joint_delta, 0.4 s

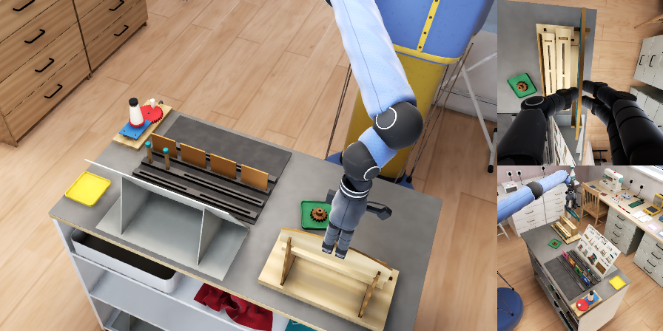R joints 105 -8 -127 38 -73 37 136, 1037 63 1133, 6 0 -100, 100 3 6, 0, tips 0 -12 176, 15 10 178, -15 10 177. Torso joints 802. Base. Camera 1704 129 2095, -61 -27 -74, -44 90 3

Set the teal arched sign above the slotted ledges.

R499499500499500500500502t500498500i500502500m500502500 B500500500
